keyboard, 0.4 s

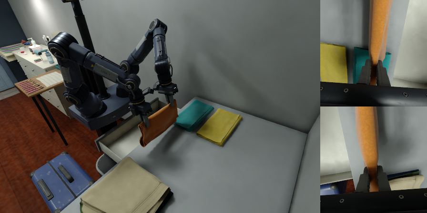R -117 571 659, 16 98 -13, 75 -21 -63, 14. L 18 570 821, 16 98 -13, -75 21 63, 10. Base. Camera 1600, -4 58 81, 100 8 0

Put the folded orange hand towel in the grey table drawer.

R> a27 f8 w46 x4 L> a27 f8 w46 x3
